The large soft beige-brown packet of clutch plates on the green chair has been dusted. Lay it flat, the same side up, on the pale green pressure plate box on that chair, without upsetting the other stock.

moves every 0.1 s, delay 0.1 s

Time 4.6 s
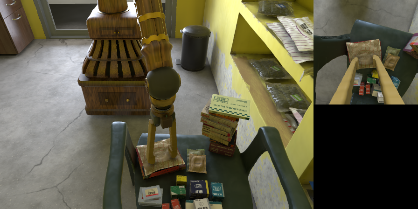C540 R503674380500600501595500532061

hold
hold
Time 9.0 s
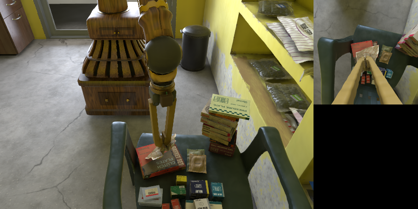C540 R503653380500600500596500529000

hold
hold
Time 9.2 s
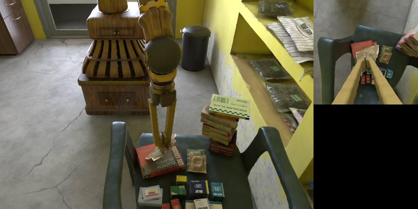C540 R503653380500600500596500529000

hold
hold
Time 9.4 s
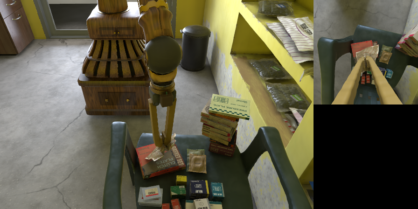C540 R503653380500600500596500529000

hold
hold
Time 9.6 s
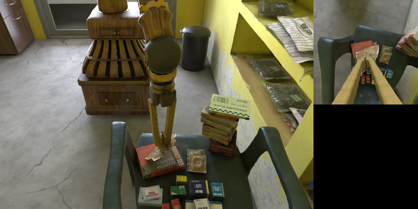C540 R503653380500600500596500529000

hold
hold
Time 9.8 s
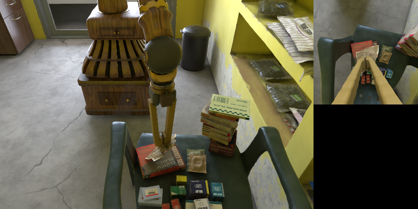C540 R503653380500600500596500529000

hold
hold
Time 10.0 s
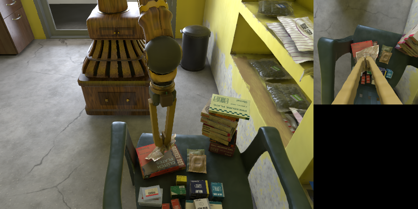C540 R503653380500600500596500529000

hold
hold
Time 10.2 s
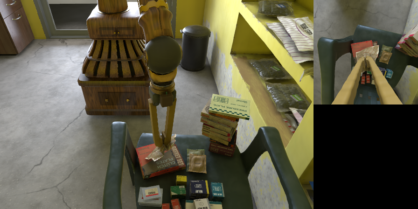C540 R503653380500600500596500529000

hold
hold
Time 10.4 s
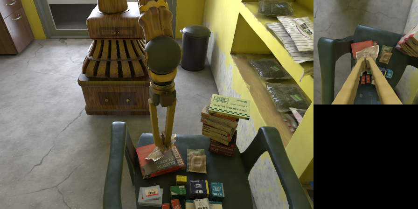C540 R503653380500600500596500529000

hold
hold
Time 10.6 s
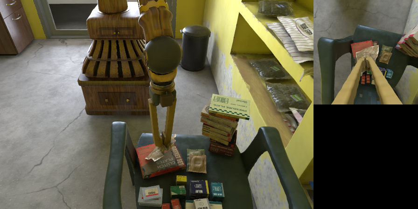C540 R503653380500600500596500529000

hold
hold
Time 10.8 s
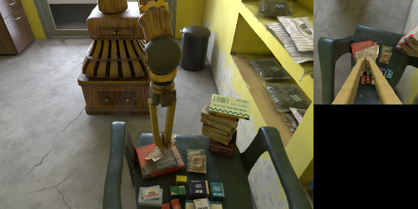C540 R503653380500600500596500529000

hold
hold
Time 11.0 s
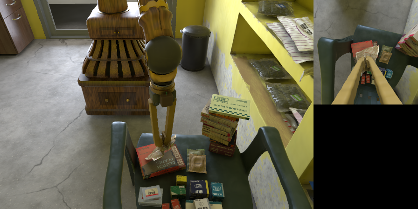C540 R503653380500600500596500529000

hold
hold
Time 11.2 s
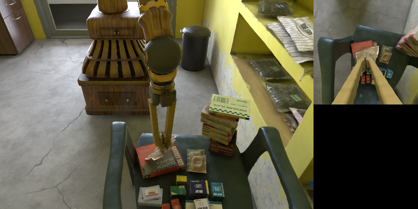C540 R503653380500600500596500529000

hold
hold
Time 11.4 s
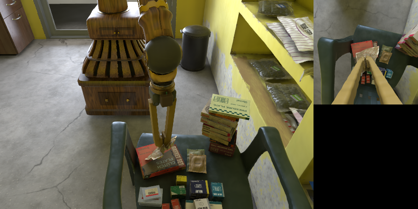C540 R503653380500600500596500529000

hold
hold
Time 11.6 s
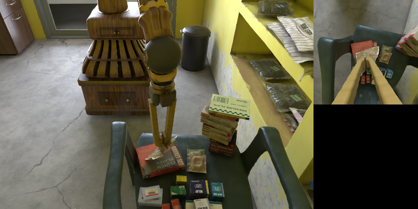C540 R503653380500600500596500529000

hold
hold
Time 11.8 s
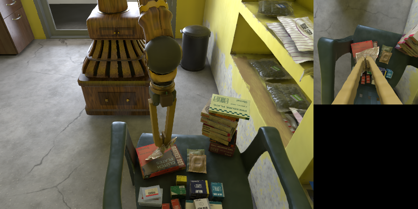C540 R503653380500600500596500529000

R502489501
R505477502
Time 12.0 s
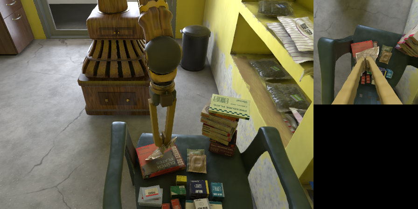C540 R503653380500600500596500529000

R507467503
R508461505500501500500
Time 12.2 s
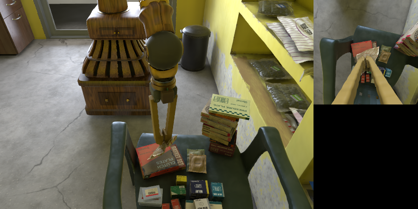C540 R504649380500600500596500529000

R510455506500505500500
R511451506501510500500
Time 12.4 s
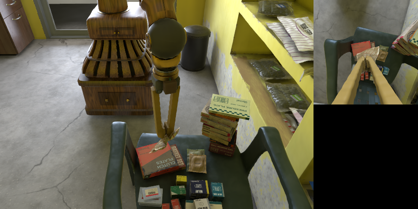C540 R506641381500600499596500529000

R512450506501512500500
R513450507501512500500
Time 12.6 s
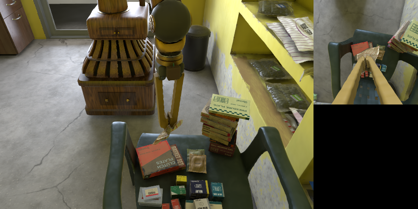C540 R508630382500600499597500522000

R519454510501512500500
R527460514501511500500
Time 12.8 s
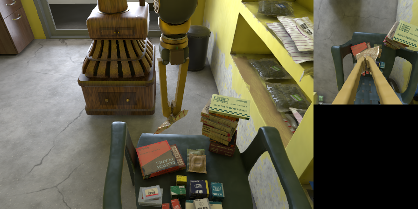C540 R511620384500600500599500513000

R535470518500511500500
R540480522500512500500
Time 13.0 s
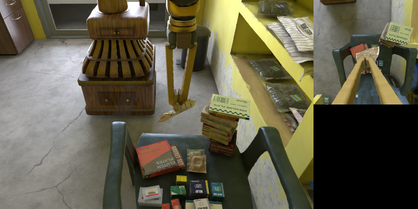C540 R517611387500600500600500505000

R544490524501512500500
R546497524501512499500
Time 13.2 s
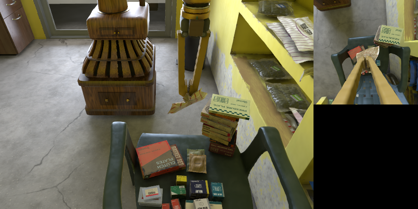C540 R525606391500600499600500496000

R546499523500512499500
R546499524500511499500
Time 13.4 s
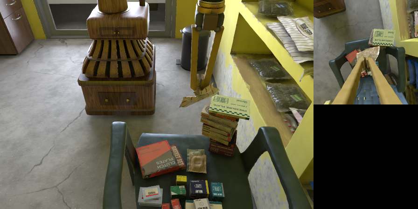C540 R535606397499600500599501487000

R546499524501511499500
R545499524501510499500
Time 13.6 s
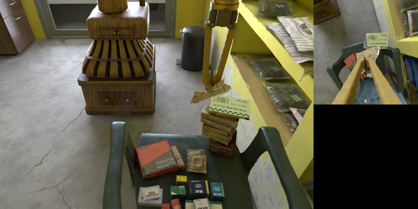C540 R545606402499600499598500478000

R544500523
R541503522500502499500
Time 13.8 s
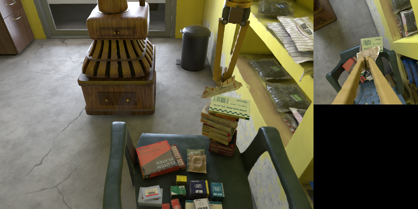C540 R554606407499600500596501471000

R536510519
R530517516
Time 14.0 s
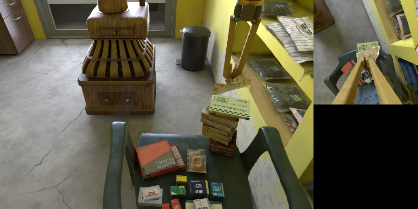C540 R563606412499600500595500469000

R516525509
R503530500
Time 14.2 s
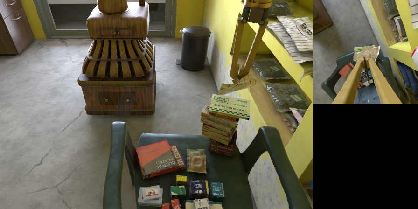C540 R570610416499600500595500469000

R496531494
R494529491
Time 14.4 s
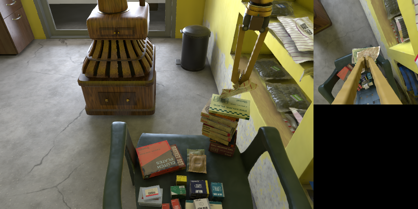C540 R571616416500600500595500469000

R494525491
R496523494
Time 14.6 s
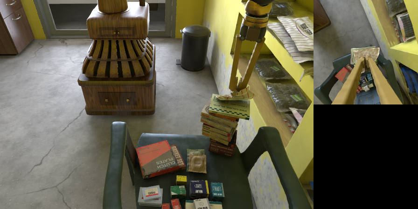C540 R570623414500600500595500469000

R497521496
R498519498
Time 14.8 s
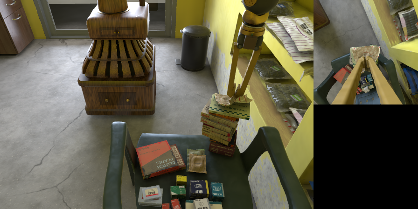C540 R569628412500600500595500469000

R499517499
R500514499
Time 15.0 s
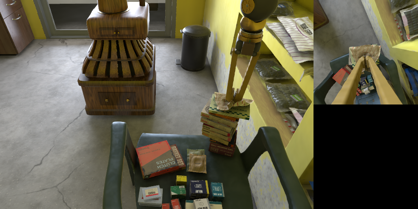C540 R569632412500600500595500469000

R499511500
R499509500
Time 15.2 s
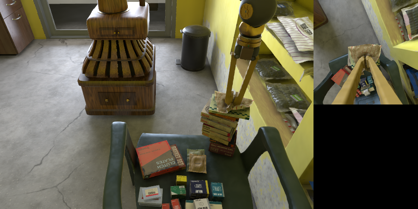C540 R569636412500600500595500469000

R500506500
hold
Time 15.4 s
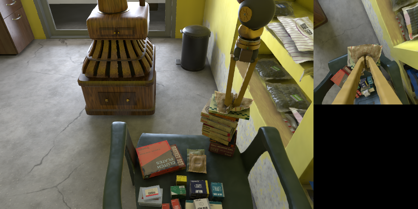C540 R568637411500600500595500469000

hold
hold
